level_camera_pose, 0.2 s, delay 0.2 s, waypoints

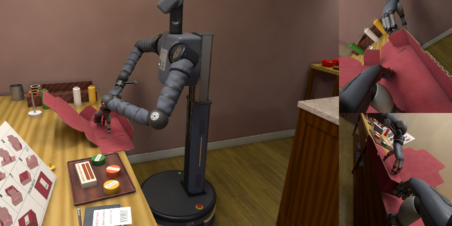R -332 651 1705, -9 97 -23, -34 -24 -91, 46, tips 15 16 125, 21 78 125, 4 77 125, -13 78 121, -27 80 109. L -347 684 1470, -3 100 2, 50 3 -87, 96, tips 15 11 122, 21 -106 124, 4 -106 125, -13 -107 122, -28 -103 103. Base. Camera 1480, 1 37 93, 100 -2 0
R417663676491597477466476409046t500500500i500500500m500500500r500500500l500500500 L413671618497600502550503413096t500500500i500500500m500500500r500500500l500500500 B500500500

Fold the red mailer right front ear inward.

R412661667497599485486484402047m499502500r500500501 L414675617500600500550500413087t498497500i500501500m501509502r500501500l500499500
